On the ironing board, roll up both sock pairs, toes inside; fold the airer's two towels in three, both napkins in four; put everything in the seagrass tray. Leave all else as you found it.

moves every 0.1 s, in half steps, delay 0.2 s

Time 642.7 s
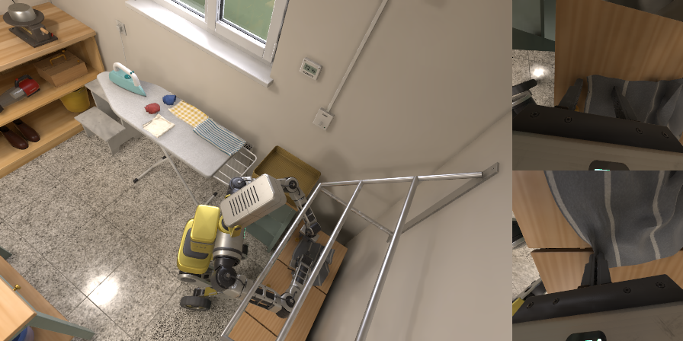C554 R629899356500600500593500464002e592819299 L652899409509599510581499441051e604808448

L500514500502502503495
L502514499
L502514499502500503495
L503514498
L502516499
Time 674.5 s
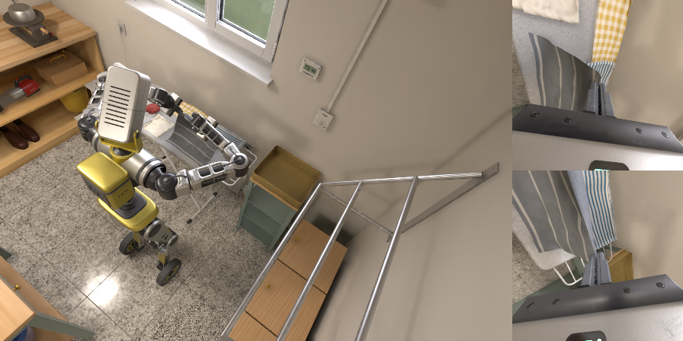C554 R496782500532583545548445569002e527738421 L447782533534583544551445566002e360749529

R509538528495502506500 L511538529492498506500
R511540526495502506500 L511540529492500506500
R511540526493502505500 L511540529493500507500
R509540528492500506500 L509540528493500505500
R508538526492500506500 L508536526493498505500
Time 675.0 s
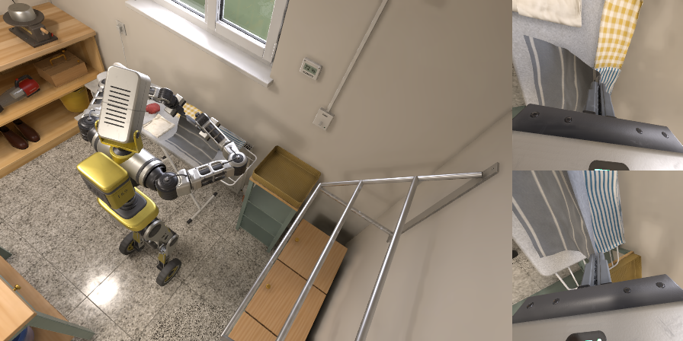C554 R498791506528588539552452571002e525742426 L449791540529588538553453570002e362753529

R506534523492502506500 L507534524493498505500e514504500
R505528518493502505500 L508530521493500507500
R504526517493502507500 L505524518492500506500
R500522510490500510500 L501520512489500508500
R496516501485500510500 L498518504485500510500
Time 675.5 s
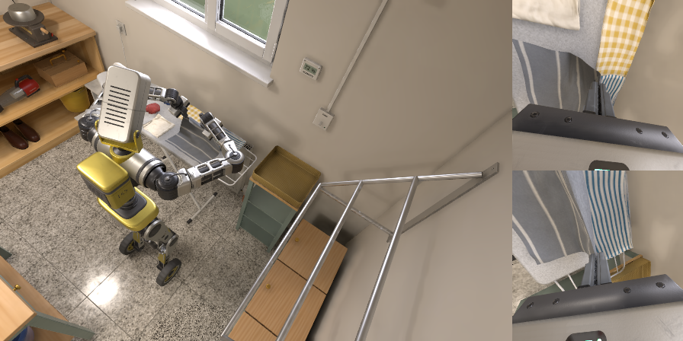C554 R499801512524592532555460574002e522747431 L451801547524592532555460573002e366755529

R485512481484500511500 L487518485483500514500
R473512465482500513500 L474522467483498514500
R468516454482500513500 L467524457483498514500
R465522454483500514500 L466524458482500513500
R467528457483500514500 L470528460482500513500
